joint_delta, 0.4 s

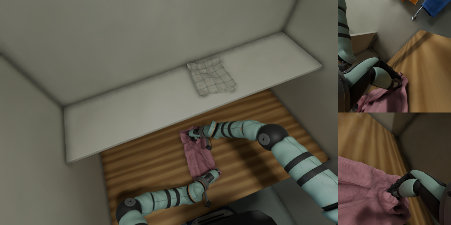R joints 90 12 -138 54 34 9 90, 569 -5 31, 2 2 -100, 64 77 3, 0, tips 11 35 105, 18 40 105, 1 42 106. L joints 57 33 -102 99 -37 -30 117, 355 -53 22, 21 -42 -88, -39 79 -47, 0, tips 12 -32 105, 17 -42 105, 3 -39 105. Torso joints 340. Base. Camera 190 138 1003, 52 -5 -85, -28 -95 -11

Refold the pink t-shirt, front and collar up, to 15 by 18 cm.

R501505506509500493497500t505527488i498485492m503491496 L500497500498502498498500t503476489i499516492m501507496
